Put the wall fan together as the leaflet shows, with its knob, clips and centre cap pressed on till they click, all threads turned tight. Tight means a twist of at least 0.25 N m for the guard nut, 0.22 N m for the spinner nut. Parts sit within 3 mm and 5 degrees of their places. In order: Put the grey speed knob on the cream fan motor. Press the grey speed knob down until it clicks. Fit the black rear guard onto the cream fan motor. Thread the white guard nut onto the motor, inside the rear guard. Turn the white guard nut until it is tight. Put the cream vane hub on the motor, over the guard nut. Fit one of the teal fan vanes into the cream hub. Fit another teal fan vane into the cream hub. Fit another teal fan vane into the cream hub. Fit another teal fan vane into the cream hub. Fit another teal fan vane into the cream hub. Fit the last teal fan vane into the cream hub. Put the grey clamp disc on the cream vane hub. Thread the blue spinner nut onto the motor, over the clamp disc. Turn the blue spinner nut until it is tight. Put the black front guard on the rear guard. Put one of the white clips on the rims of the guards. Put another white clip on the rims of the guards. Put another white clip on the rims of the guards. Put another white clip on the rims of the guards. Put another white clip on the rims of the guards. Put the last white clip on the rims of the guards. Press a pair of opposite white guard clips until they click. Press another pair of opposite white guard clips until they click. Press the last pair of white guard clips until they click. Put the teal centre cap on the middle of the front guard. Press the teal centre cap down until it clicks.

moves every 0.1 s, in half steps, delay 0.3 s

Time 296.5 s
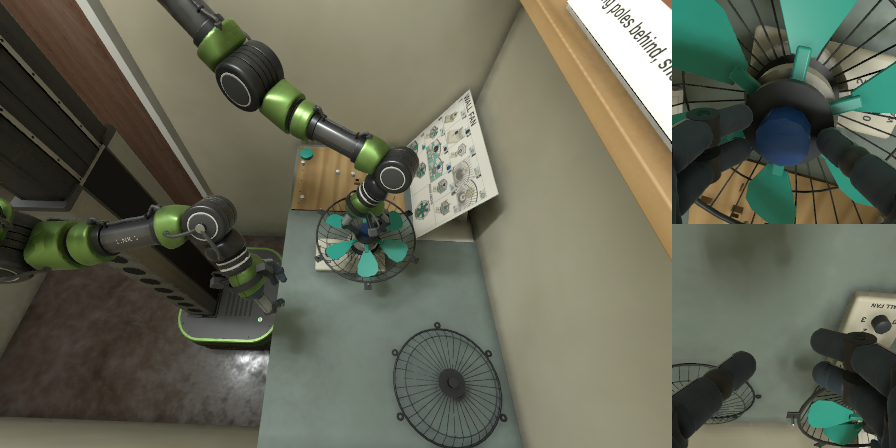C559 R467662305534594505482501598034t500474646i512525646m488525647e359611307 L520670350513599505405513471040t500529645i512472647m488472646e455591392

L498498499498360499500
L500498500498362499500
L500498500498362499500
L500498500498362499500
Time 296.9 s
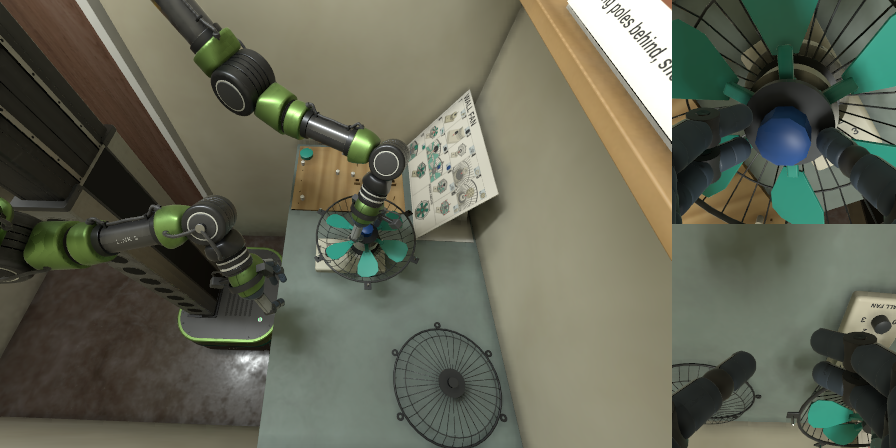C559 R467662305534594505482501598034t500474646i512525646m488525647e359611307 L520670350506599512453514413040t500529645i512472647m488472646e448599397

L500498500498362499500
L500498500496374498500
L500498500497394496500
L500498500497428496500
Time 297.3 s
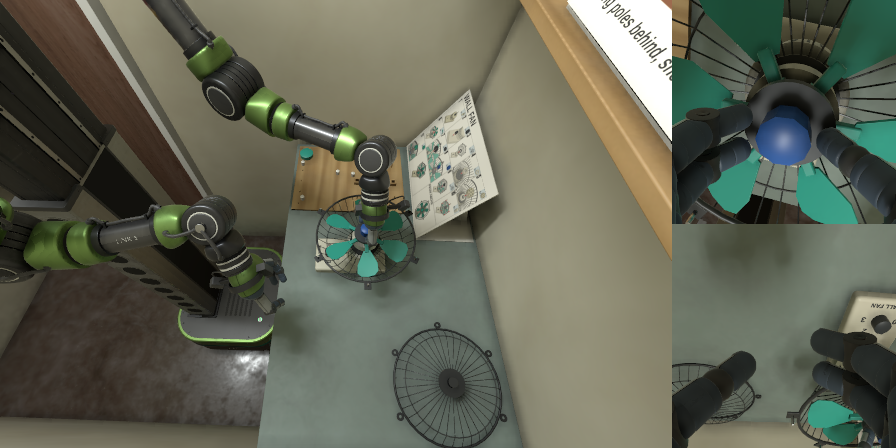C559 R467662305534594505483501598034t500474646i512525646m488525647e359611307 L520670350496599513527514405040t500529645i512472647m488472646e441604399

hold
hold
hold
hold
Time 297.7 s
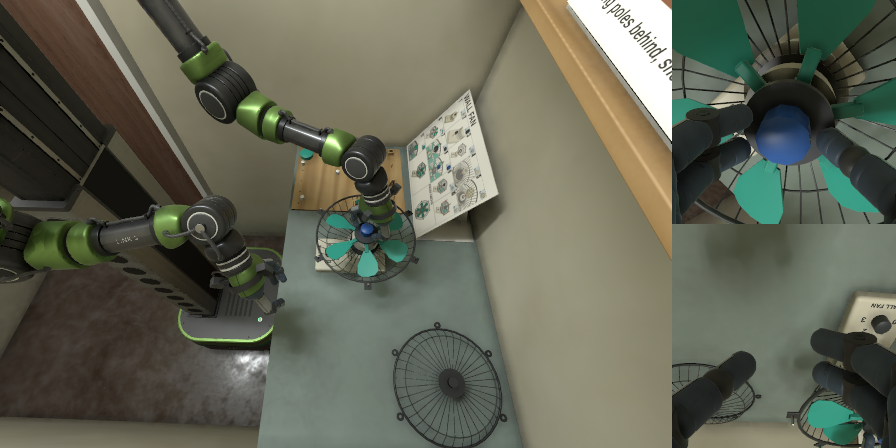C559 R467662305534594505483501598034t500474646i512525646m488525647e359611307 L520670350490599508573513433040t500529645i512472647m488472646e438605400

hold
Lt500495500i500505500m500505500
hold
Lt500495500i500505500
Lt500495500i500505500m500505500
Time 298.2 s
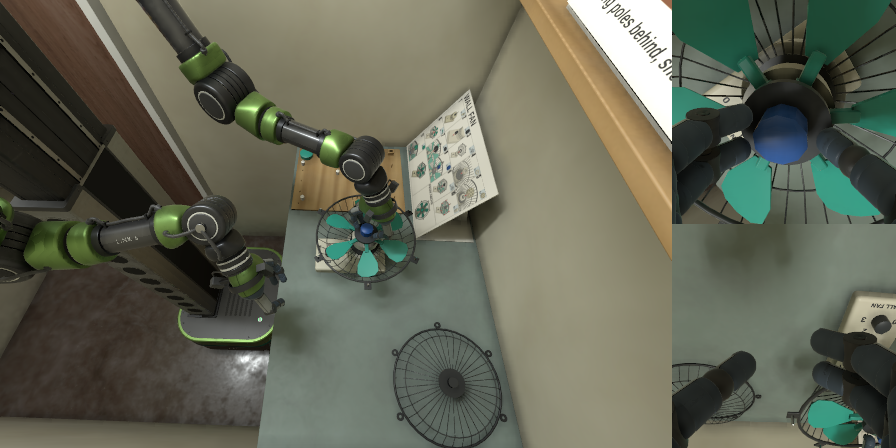C559 R467662305534594505483501598034t500474646i512525646m488525647e359611307 L520670350491599508576512436039t500529645i512473647m488472646e437605400

Lt500495500i500505500m500505500
Lt500499500i500501500m500501500
Lt500494498i500505498m500504499
Lt500489496i500509497m500508497
Lt500485494i500512496m500511496
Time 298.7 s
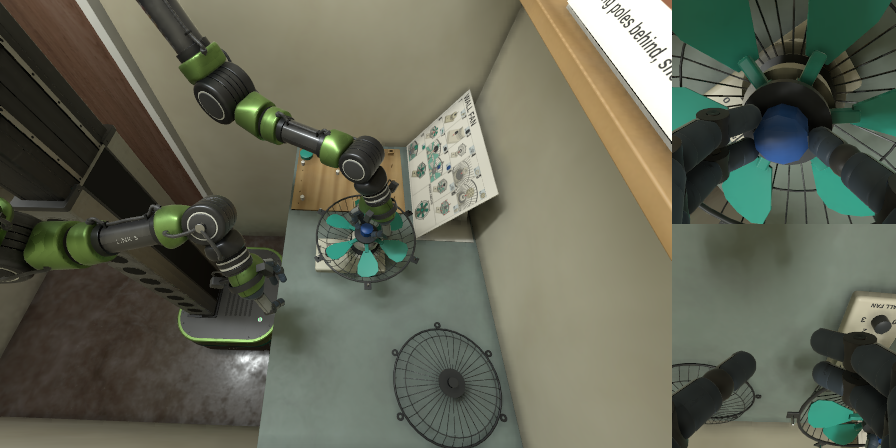C559 R467662305534594505483501598034t500474646i512525646m488525647e359611307 L520670350490599508575512435026t500522645i512479647m488479646e437605400

L497498501
L497498501500512500500t500485495i500513496m500511497
L496498500500534500500t500486495
L495498502502566501500
L495498502502598501500
L495498502500620500500
L495498502499634502500
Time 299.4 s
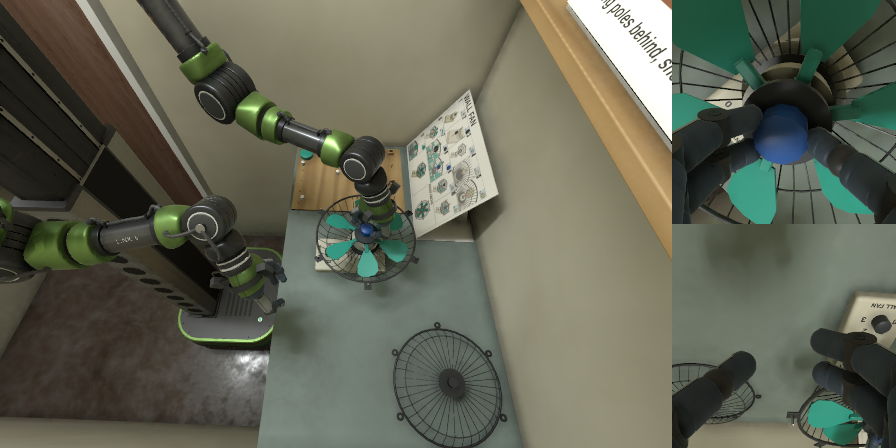C559 R467662305534594505483501598034t500474646i512525646m488525647e359611307 L520670350492599510565513425025t500521645i512479647m488479646e438605400

L495498502497640501500
L495498502497642501500
L495498502497642501500
L494498504499642502500
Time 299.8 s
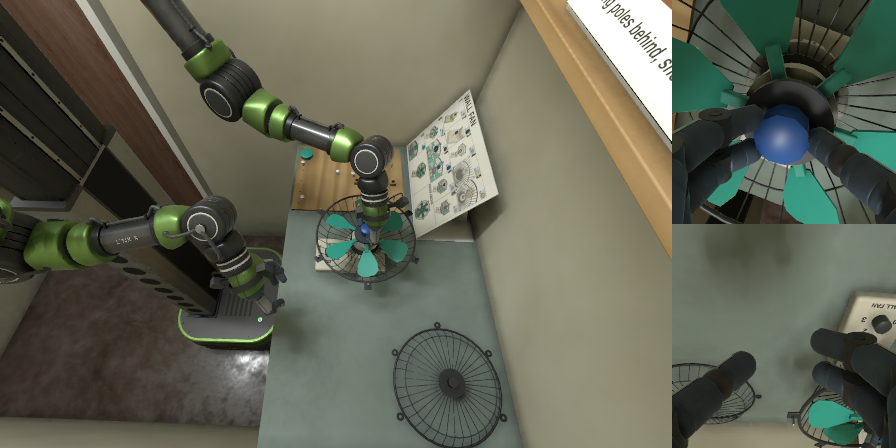C559 R467662305534594505483501598034t500474646i512525646m488525647e359611307 L520670350500599514502514401025t500522645i512479646m488479646e443602399

L495498504499642502500
L495498504501642503500
L495498504501642503500
L497498505501642503500
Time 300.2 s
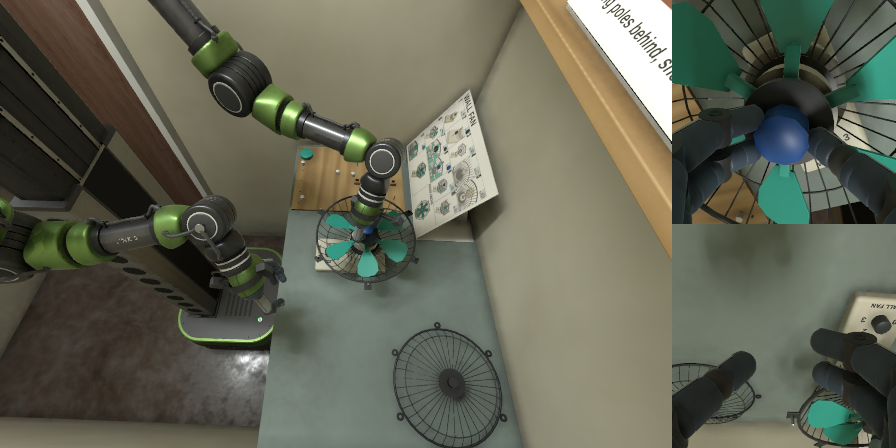C559 R467662305534594505483501598034t500474646i512525646m488525647e359611307 L519670350510599510432514428025t500522645i512479646m488479646e450596396

L497498505501642503500
L497498505502642501500
L500498504502642501500
L500498504502642501500
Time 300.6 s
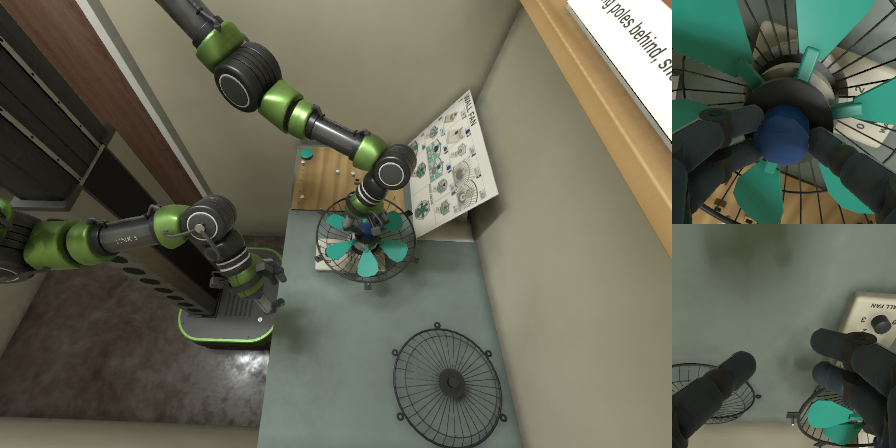C559 R467662305534594505482501598034t500474646i512525646m488525647e359611307 L519670350513599500401513497025t500522645i512479646m488479646e456589391

L500498504502642501500
L501498503503642499500
L501498503503642499500
L501498503504642497500
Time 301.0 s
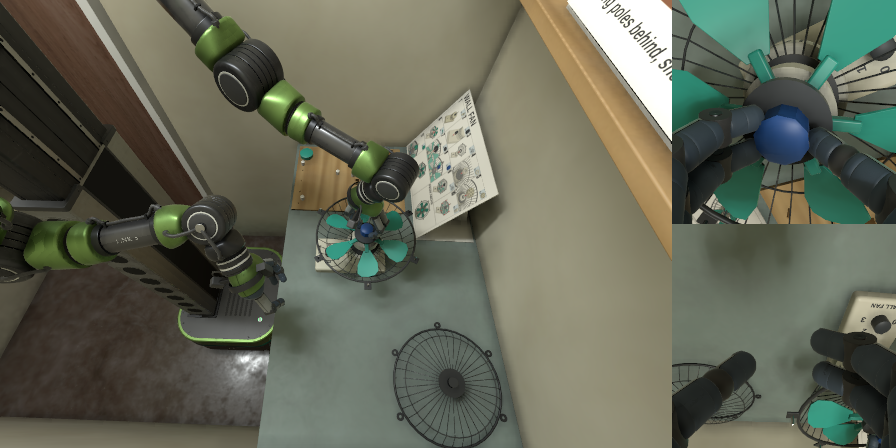C559 R467662305534594505482501598034t500474646i512525646m488525647e359611308 L520670351509599490427514567025t500522645i512479646m488479646e456587387

L502498501504644497500
L502498501502644496500
L500498500501644498500
L500498500501642498500
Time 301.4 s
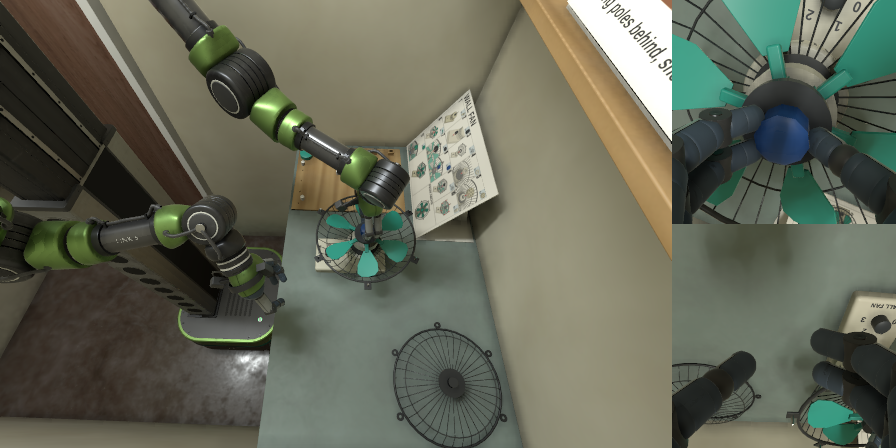C559 R467662305534594505482501598034t500474646i512525646m488525647e359611308 L520670351500599486496514599025t500522645i512479646m488480646e450593387

L500498500501642498500
L499498497502642496500
L499498497499642497500
L499498497499642497500
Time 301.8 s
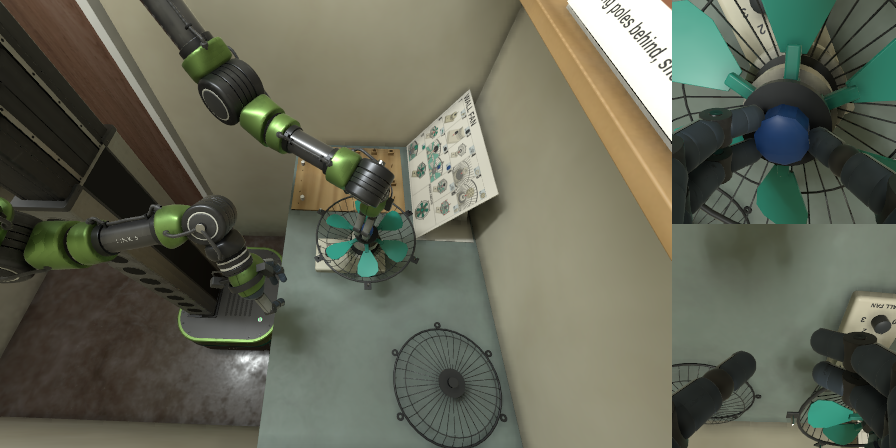C559 R467662305534594505482501598034t500474646i512525646m488525647e359611307 L520670351490599490567514573025t500522645i512480646m488480646e443599391

L498498499497634496500
L498498499497620496500
L498498499497592496500
L498498499499556497500
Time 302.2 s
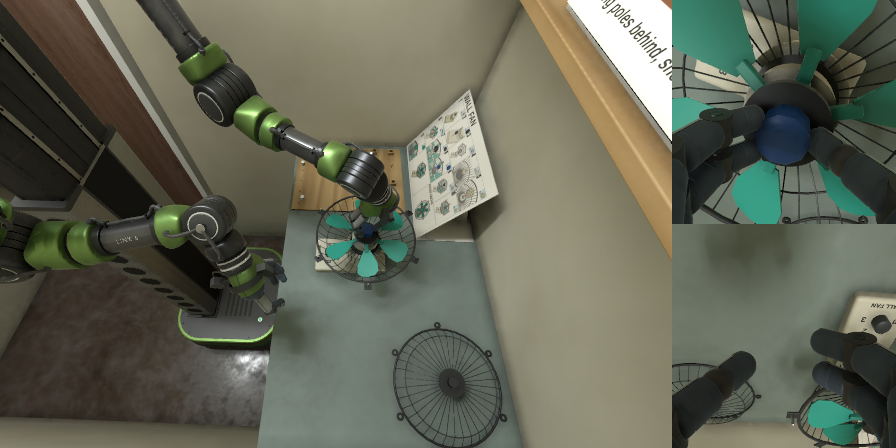C559 R467662305534594505483501598034t500474646i512525646m488525647e359611307 L520670350486599500599514506025t500522645i512480646m488480646e438604396

hold
L499498502498510499500t500487496i500509497m500508497
L499498502t500490497i500508498m500506498
hold
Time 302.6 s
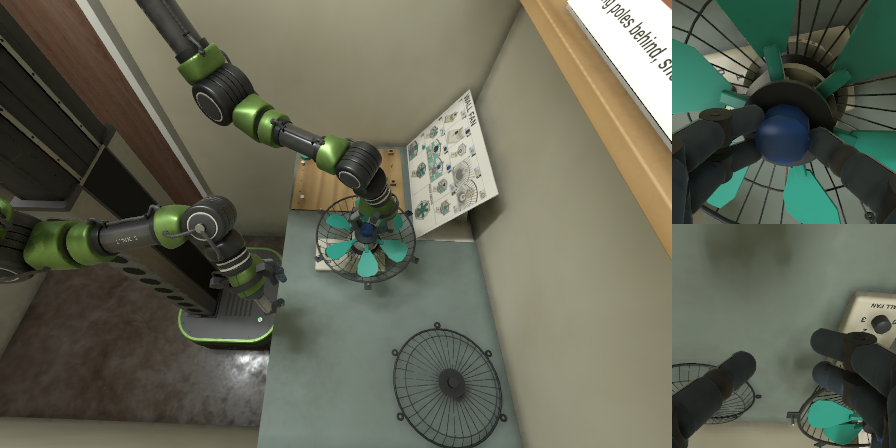C559 R467662305534594505483501598034t500474646i512525646m488525647e359611307 L520670350488599505593513467025t500522645i512480646m488480646e437605398

Lm500507498
Lt500492498i500506498m500505498
L497498501500498500500t500497499i500502499m500502499
L497498501500492500500t500501500i500499500m500499500
L497498501500474500500t500502500i500498500m500498500
L498498504500450500500t500503500i500497500m500497500
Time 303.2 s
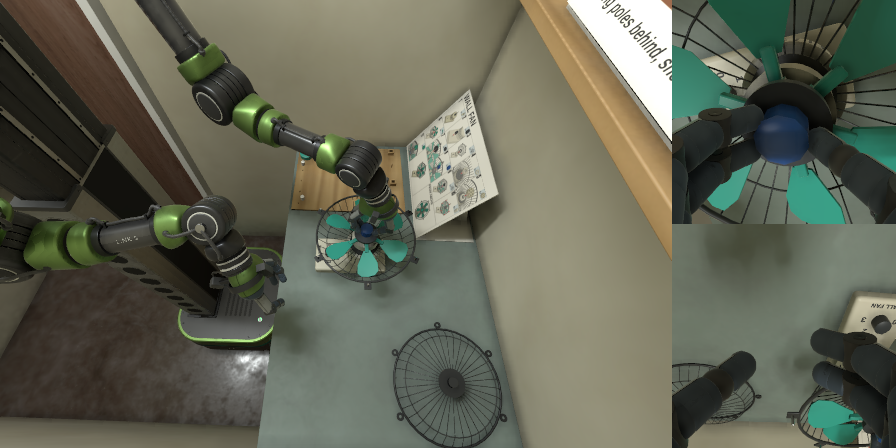C559 R467662305534594505483501598034t500474646i512525646m488525647e359611307 L520670350488599504593513465026t500522645i512479647m488479646e437605399

L498498504500416500500t500504500i500496500m500496500
L497498505500390500500t500505500i500495500m500496500
L498498504501372498500t500503500m500497500
L498498504501364498500i500498500
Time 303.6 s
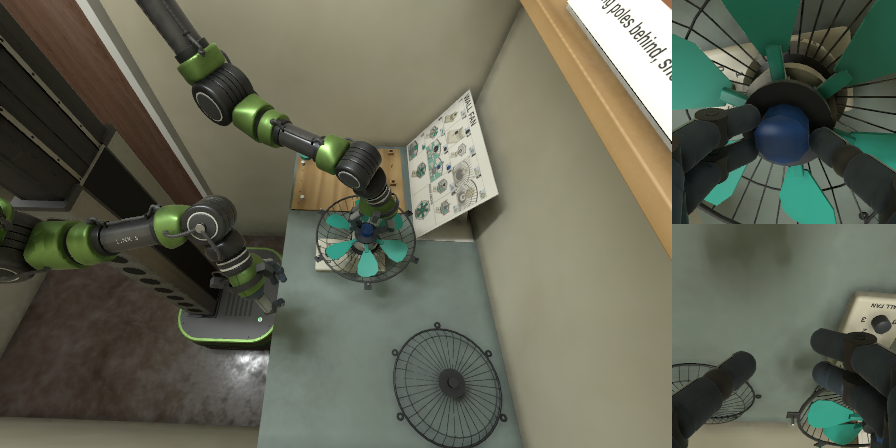C559 R467662305534594505483501598034t500474646i512525646m488525647e359611307 L520670350487599502597513481032t500525645i512476647m488476646e437605398

L498498504501360498500m500499500
L498496504501358498500
L497498505503358499500
L497498505503360499500
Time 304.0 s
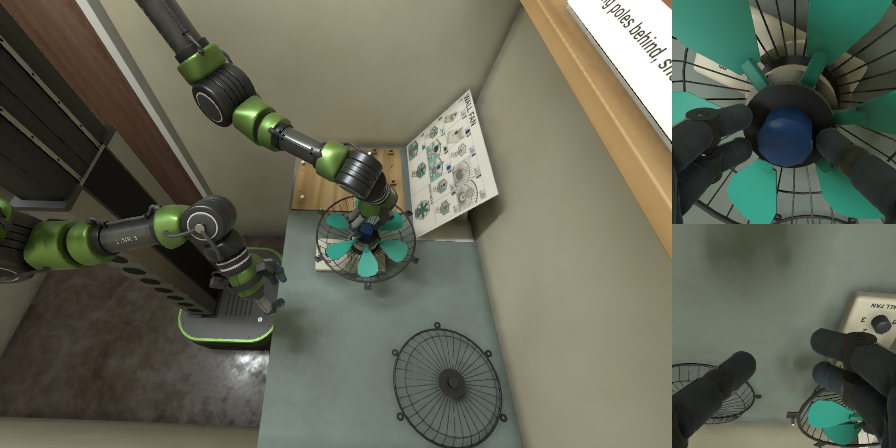C559 R467662305534594505483501598034t500474646i512525646m488525647e359611307 L520670350488599493587514548039t500529645i512472647m488473646e440602393

L496498503502360501500
L496496503502360501500
L495496504502360501500
L495496504502360501500
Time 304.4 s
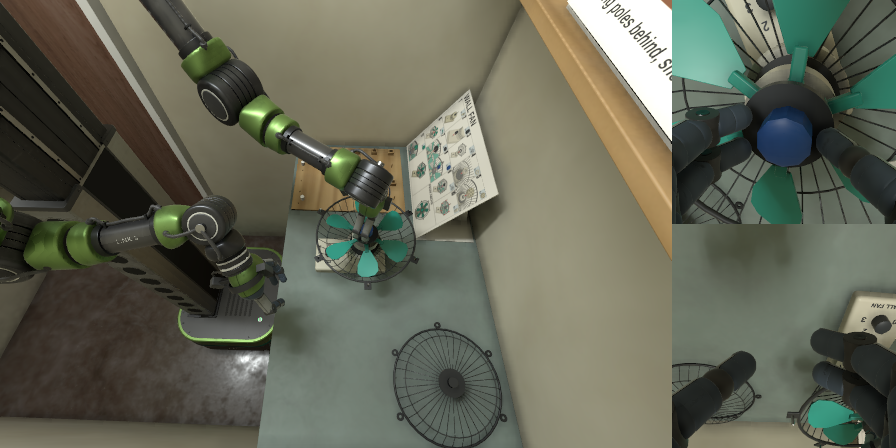C559 R467662305534594505483501598034t500474646i512525646m488525647e359611307 L520671350497599487528513595040t500529645i512472647m488472646e447595388

L494498504502360501500
L495496502502360501500
L495498502501360503500
L496496500499360502500
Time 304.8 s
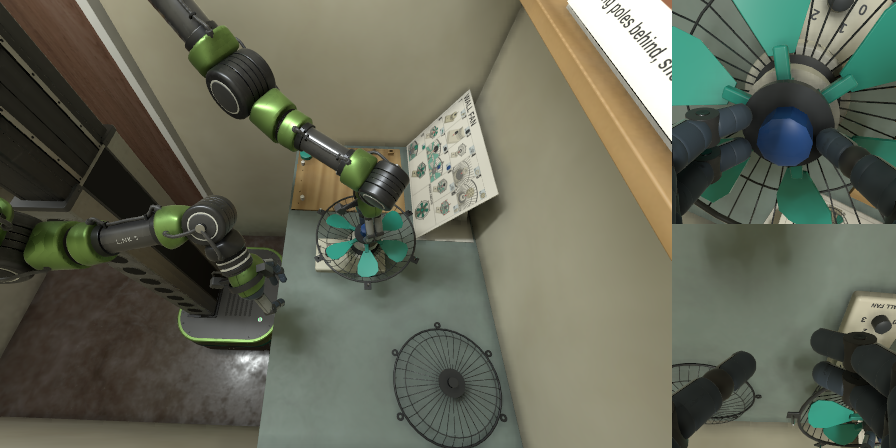C559 R467662305534594505483501598034t500474646i512525646m488525647e359611307 L520671350507599489453513587040t500529645i512472647m488472646e455588386

L497498501499358502500
L497496501500358500500
L497498501499358502500
L496498500499362502500
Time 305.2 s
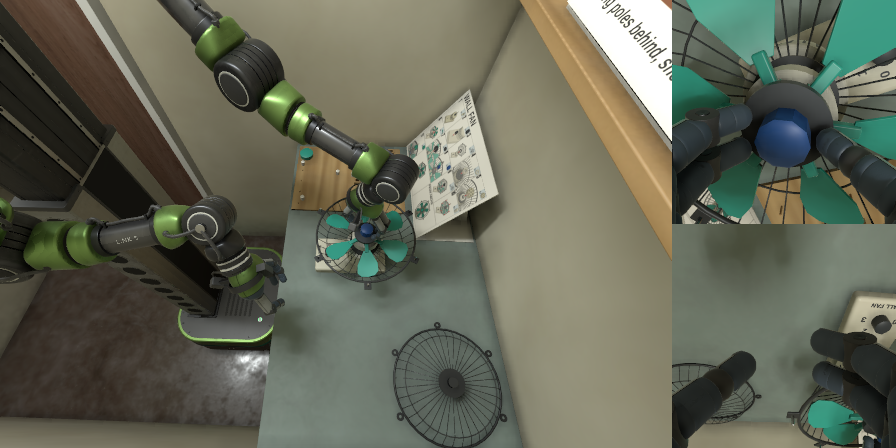C559 R467662305534594505483501598034t500474646i512525646m488525647e359611307 L520671350513599497405513529040t500529645i512472647m488472646e457587388

L496498500497374501500
L496498500497392501500
L497498501497428501500
hold
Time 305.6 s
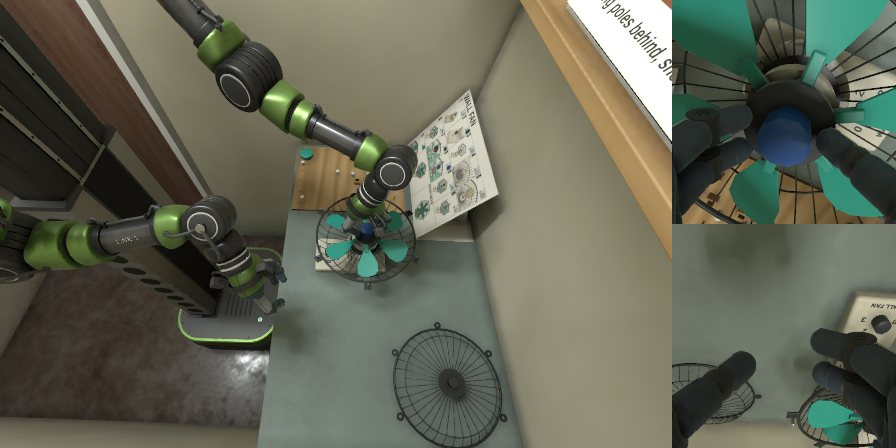C559 R467662305534594505482501598034t500474646i512525646m488525647e359611307 L520670350511599507412513455040t500529645i512472647m488472646e454593393

hold
hold
L497500501501498498500
hold
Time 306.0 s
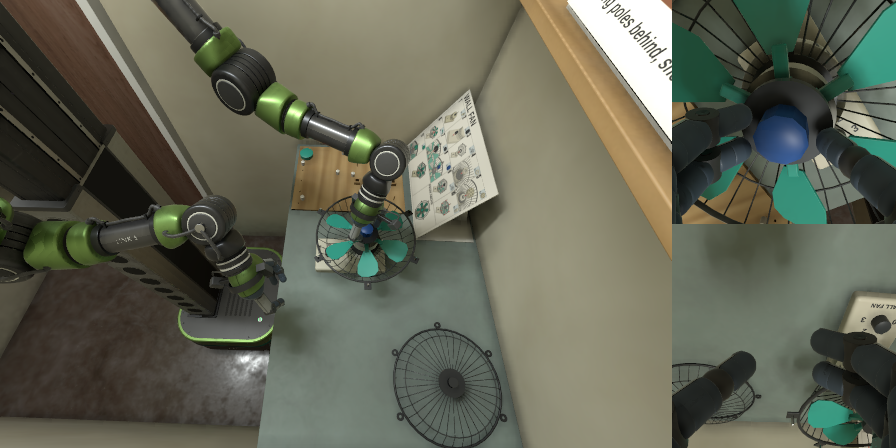C559 R467662305534594505483501598034t500474646i512525646m488525647e359611307 L519670350507599510436512424040t500529645i512472647m488472646e451596396

hold
L496498503500500500500
Lt500496500i500506499m500505500
hold
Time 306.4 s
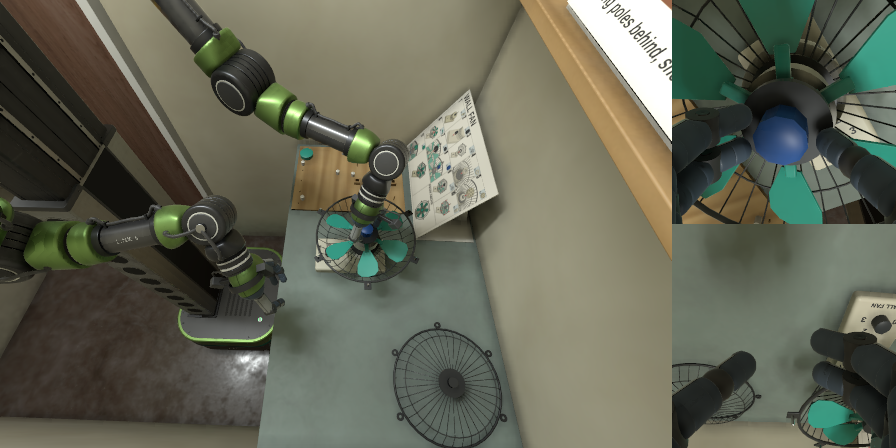C559 R467662305534594505483501598034t500474646i512525646m488525647e359611307 L519671350508599510437513423040t500529645i512472647m488472646e450596396

L499498502t500496500i500505500
Lt500496500i500504500m500504500
Lt500496500i500499500m500504500
Lt500496500m500501500
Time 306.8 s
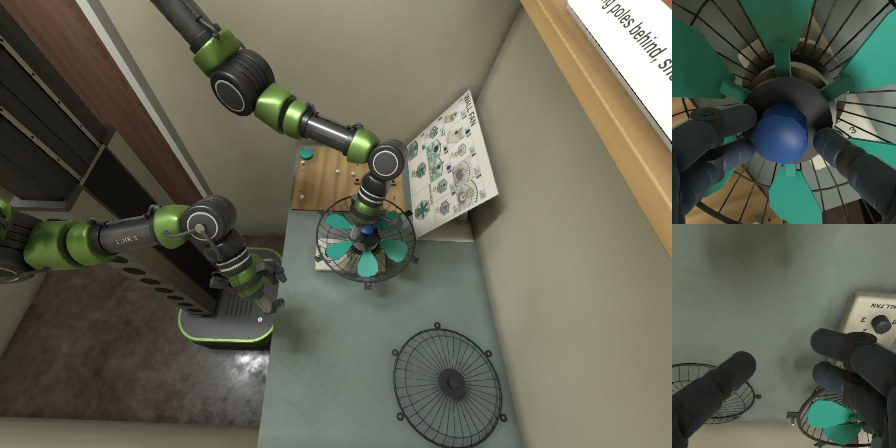C559 R467662305534594505483501598034t500474646i512525646m488525647e359611307 L519670350508599510437513424032t500526645i512476646m488476646e450596396

Lt500497499i500504499m500503499
Lt500486495i500513497m500512496
Lt500476489i500521493m500521492
Lt500476489i500520493m500521492
L497496501500512500500t500483493i500514495m500515495
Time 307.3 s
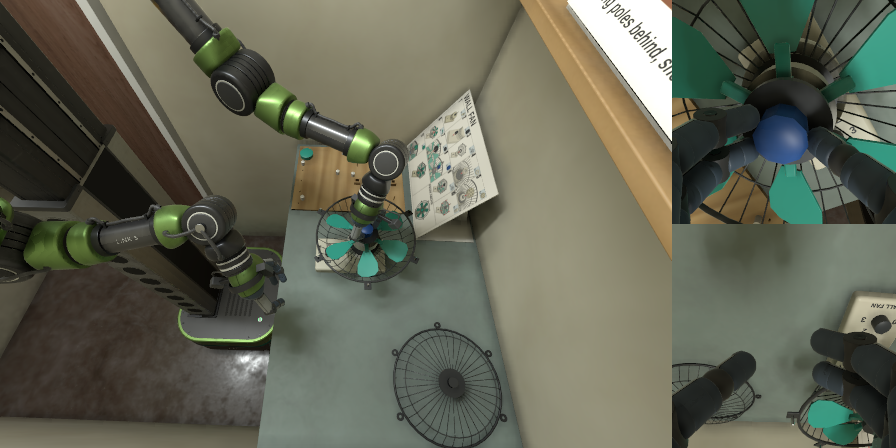C559 R467662305534594505483501598034t500474646i512525646m488525647e359611307 L519670350508599510437513424026t500521645i512478646m488478646e450596396

L496496503498532499500
L496496503498564499500
L496496503500594500500
L495496504500618500500
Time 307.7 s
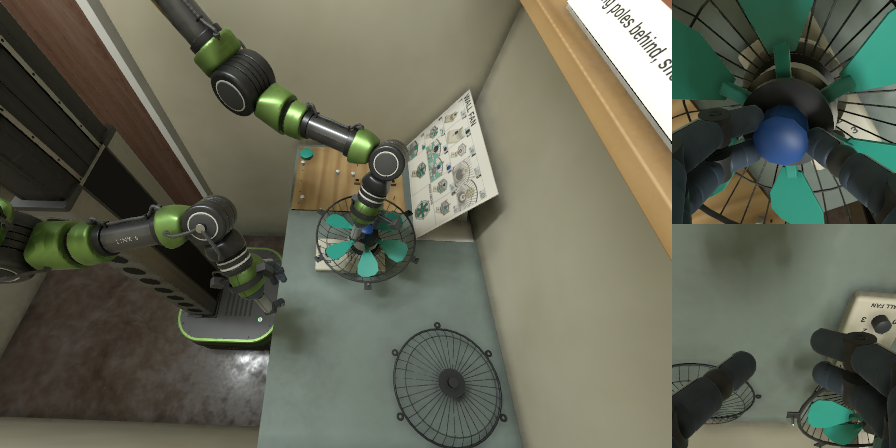C559 R467662305534594505483501598034t500474646i512525646m488525647e359611307 L519671350508599510433513427024t500520644i512479646m488480646e451596396

L497496505501630503500t500481492i500515494m500516494
L497496505501634503500t500479491i500517494m500518494
L497496505501636503500t500476489i500519493m500520492
L497496505502636501500t500474488i500520493m500521492
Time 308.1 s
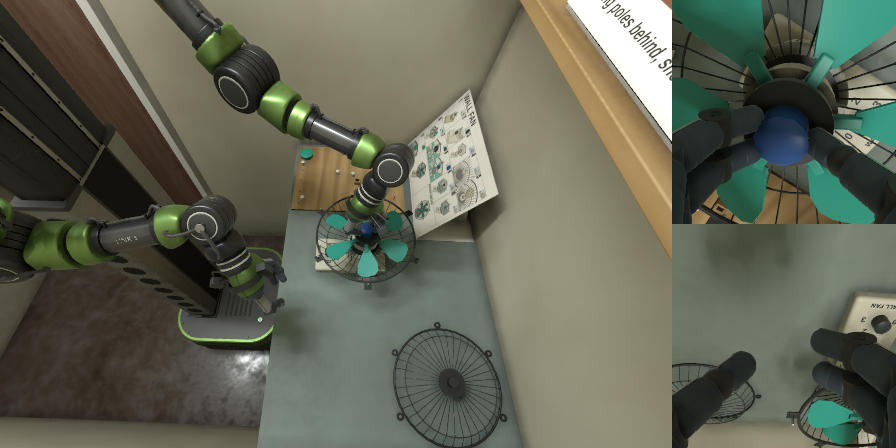C559 R467662305534594505483501598034t500474646i512525646m488525647e359611307 L519671350513599503404514476024t500521644i512480646m488480646e455591392

L498496504502638501500i500520492
L498496504502638501500
L500496504502638501500
L500496504502638501500
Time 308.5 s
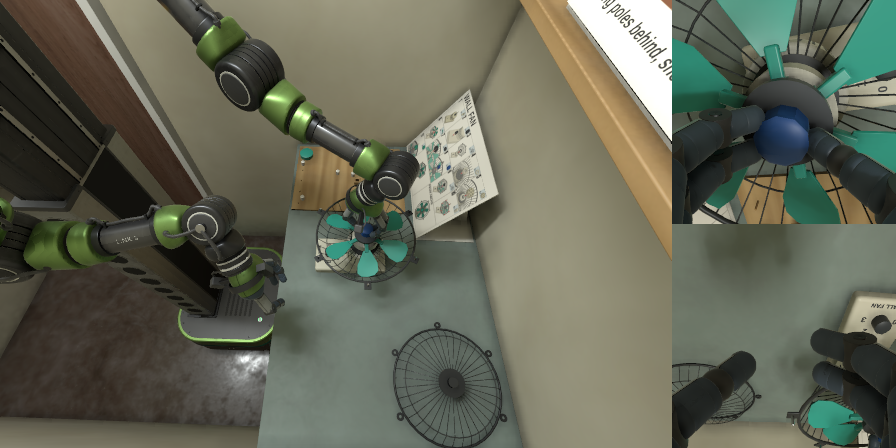C559 R467662305534594505483501598034t500474646i512525646m488525647e359611307 L519671351512599494413514548023t500520644i512480646m488480646e457587388

L501496503503638499500
L501494503503630499500
L499494502501616498500
L499494502501594498500
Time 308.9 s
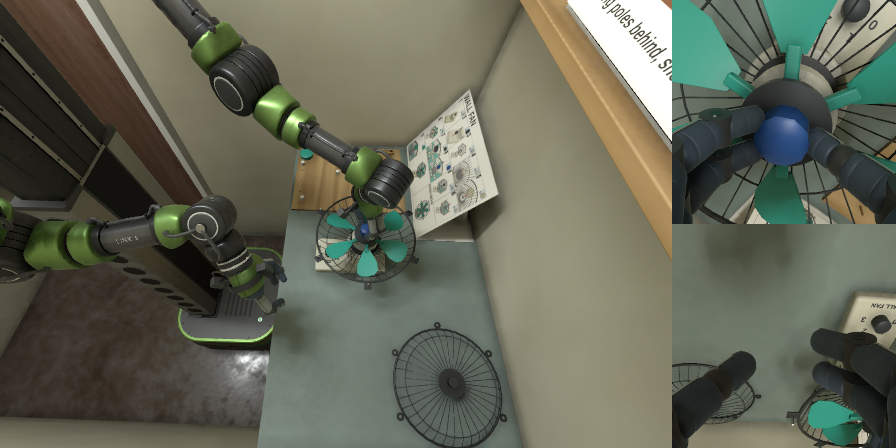C559 R467662305534594505482501598034t500474646i512525646m488525647e359611307 L520671351504599487470513594023t500520644i512480646m488480646e453590387

L499496502501566498500
L499494502501544498500
L497494501501532498500
L497494501501528498500
